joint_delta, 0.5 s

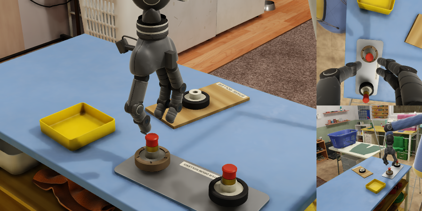R joints 58 54 -79 107 -81 -23 129, 635 -335 132, 0 -1 -100, 98 18 0, 40, tips 0 -32 176, 15 31 178, -15 31 178. Torso joints 931. Base. Camera 21 -1044 654, 58 66 -47, 74 -67 -2

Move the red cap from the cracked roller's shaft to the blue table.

R515485417471578492483497t500501501i500498500m500498500 T501 B500500500
